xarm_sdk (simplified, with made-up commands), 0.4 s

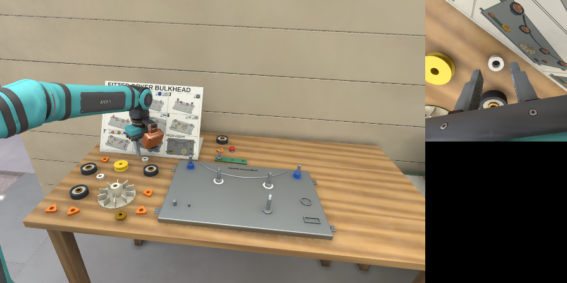R 681 56 47, 0 0 -100, 94 -34 0, 40. Camera 29 -547 595, 78 36 -50, 44 -90 4
arm.set_servo_cartesian([680.6, 55.8, 46.6, -180.0, 0.1, 69.9])
arm.set_gripper_position(311)

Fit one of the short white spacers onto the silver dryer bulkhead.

arm.set_servo_cartesian([681.0, 55.2, 21.0, -180.0, 0.1, 69.9])
